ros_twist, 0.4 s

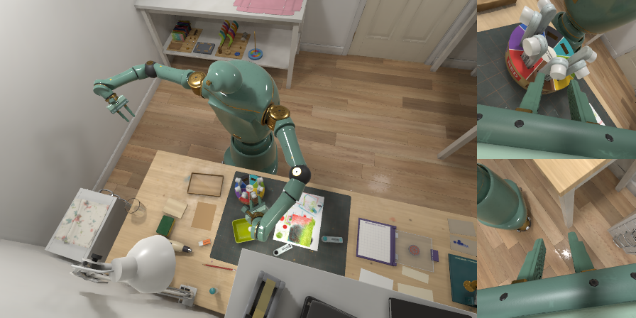R 437 -553 935, 7 57 -82, 99 -13 0, 34. L 476 321 867, -65 -51 -56, -75 54 38, 34. Base. Camera 788 541 2060, -35 -31 -89, -53 84 -9

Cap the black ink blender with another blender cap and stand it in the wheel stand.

right_twist: {linear: {x: 0.000, y: 0.000, z: 0.000}, angular: {x: 0.00, y: 0.00, z: 0.00}}
right_gripper: {position: 0.034}
left_twist: {linear: {x: 0.096, y: 0.064, z: 0.005}, angular: {x: 0.96, y: -0.49, z: 0.16}}
left_gripper: {position: 0.034}
cmd_vel: {linear: {x: 0.000, y: 0.000}, angular: {z: 0.000}}
